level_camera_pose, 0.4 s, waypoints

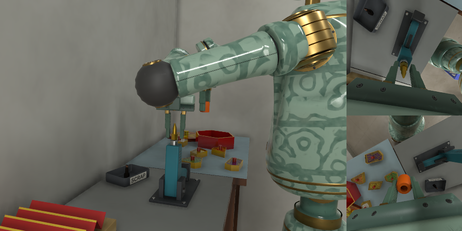R 120 116 1090, 0 100 0, -45 0 -89, 32. L 11 176 874, 0 100 0, 99 0 -12, 30. Base. Camera 1140, 0 14 99, 100 -3 0
R530529522500600500455500411032 L503544469500600500599500488030 B500500500

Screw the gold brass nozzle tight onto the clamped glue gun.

R530529522500600500455500411023 L503544469500600500571500570030
